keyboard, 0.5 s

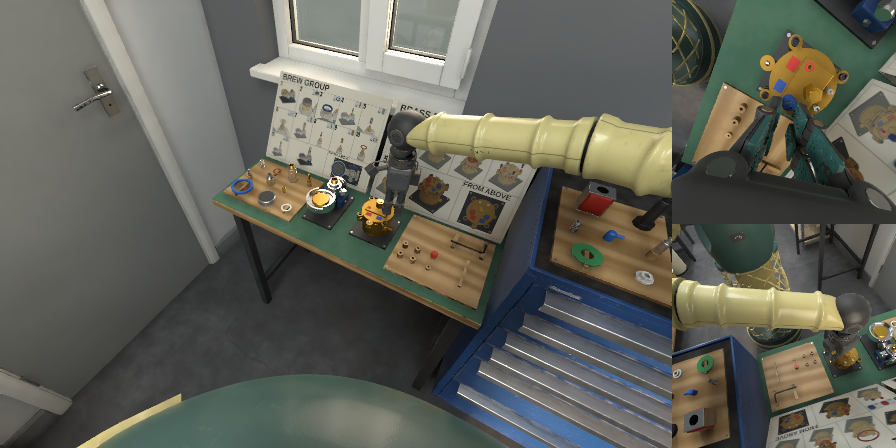R 156 611 619, 0 100 0, 26 0 97, 17. Camera 1471, 0 74 67, 100 0 0

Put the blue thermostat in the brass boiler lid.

> d1 f7 s1 x7
